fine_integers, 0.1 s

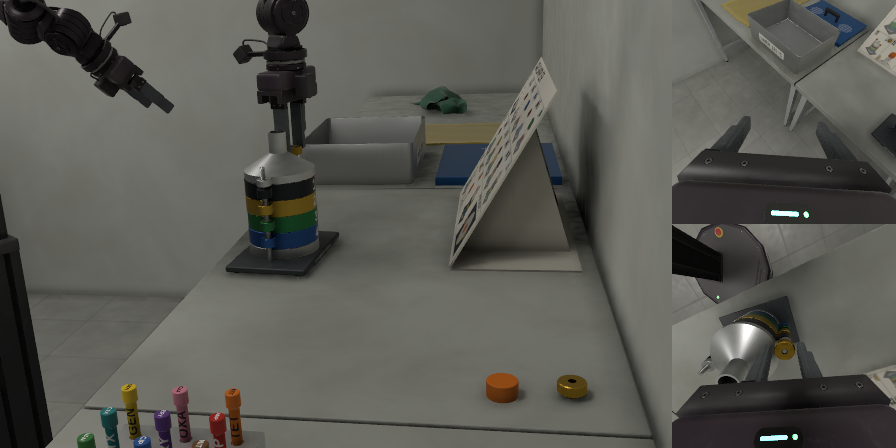R 396 -120 171, -1 0 -100, 95 31 -1, 36. L 376 257 212, 70 -12 -70, -17 -99 0, 95. Base. Camera -447 -1127 438, 65 70 -30, 72 -69 -5
39557,-11952,17120,-18445,-25398,109,3627,37553,25689,21196,28291,-2414,11802,9454,0,0,0

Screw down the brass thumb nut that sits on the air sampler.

39565,-11897,17067,-12388,-28852,133,1728,37530,25697,21124,28303,-2420,11798,9454,-3,-7,2
